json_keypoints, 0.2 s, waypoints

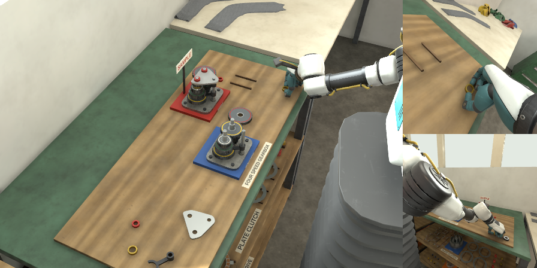R 271 -617 8, 20 2 -98, 11 -99 0, 10, tips 17 28 107, 17 64 108, 6 43 74, -10 40 66, -22 39 60. Camera 292 715 1074, 15 -69 -70, -98 -21 1
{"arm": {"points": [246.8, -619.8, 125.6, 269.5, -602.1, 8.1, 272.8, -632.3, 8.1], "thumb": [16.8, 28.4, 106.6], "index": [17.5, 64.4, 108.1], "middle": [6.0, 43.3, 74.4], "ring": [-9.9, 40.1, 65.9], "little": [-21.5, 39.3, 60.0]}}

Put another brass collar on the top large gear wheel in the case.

{"arm": {"points": [247.0, -620.4, 125.2, 270.3, -607.9, 7.7, 272.4, -627.8, 7.7], "thumb": [16.8, 25.4, 105.6], "index": [17.5, 62.4, 106.1], "middle": [6.0, 43.3, 73.4], "ring": [-9.9, 40.1, 65.6], "little": [-21.5, 39.3, 59.0]}}
